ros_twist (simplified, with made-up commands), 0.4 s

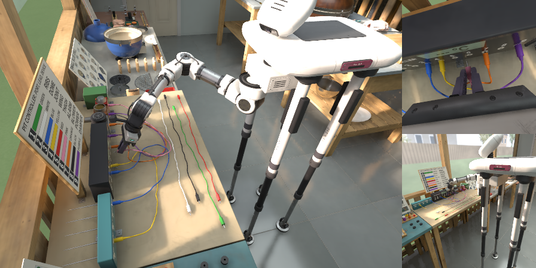R 832 10 68, 49 1 -87, 1 -100 -1, 12. Base. Camera 766 849 882, -25 -70 -67, -96 29 5

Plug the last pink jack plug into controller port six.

twist: {linear: {x: 0.046, y: -0.017, z: -0.021}, angular: {x: 0.00, y: 0.00, z: 0.00}}
gripper: {position: 0.000}
cmd_vel: {linear: {x: 0.000, y: 0.000}, angular: {z: 0.000}}
